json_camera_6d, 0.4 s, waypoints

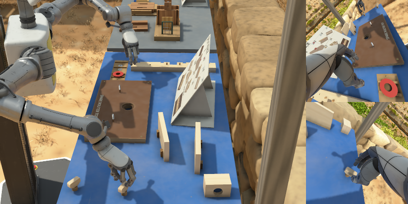R -110 276 1548, 1 84 54, 87 27 -43, 33, tips 15 26 134, 26 75 136, 7 75 135, -11 44 71. L -120 -222 2225, 2 84 54, -41 -48 77, 72, tips 12 -7 134, 26 -95 135, 6 -95 135, -11 -44 71. Camera 1923, -1 -84 -54
{"right": {"position": [-0.110, 0.276, 1.548], "rotation": [0.501, -0.473, 0.725, 0.865, 0.266, -0.425], "gripper": 0.033, "thumb": [0.015, 0.026, 0.134], "index": [0.026, 0.075, 0.136], "middle": [0.007, 0.075, 0.135], "ring": [-0.011, 0.044, 0.071]}, "left": {"position": [-0.120, -0.222, 2.225], "rotation": [-0.913, 0.232, -0.336, -0.408, -0.484, 0.774], "gripper": 0.072, "thumb": [0.012, -0.007, 0.134], "index": [0.026, -0.095, 0.135], "middle": [0.006, -0.095, 0.135], "ring": [-0.011, -0.044, 0.071]}}

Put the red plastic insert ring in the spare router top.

{"right": {"position": [-0.110, 0.275, 1.548], "rotation": [0.501, -0.472, 0.725, 0.865, 0.266, -0.425], "gripper": 0.033, "thumb": [0.014, 0.026, 0.134], "index": [0.026, 0.075, 0.136], "middle": [0.007, 0.076, 0.135], "ring": [-0.011, 0.044, 0.071]}, "left": {"position": [-0.190, -0.175, 2.309], "rotation": [-0.999, -0.023, 0.046, 0.051, -0.541, 0.840], "gripper": 0.071, "thumb": [0.011, -0.008, 0.134], "index": [0.026, -0.095, 0.135], "middle": [0.006, -0.095, 0.135], "ring": [-0.011, -0.044, 0.071]}}
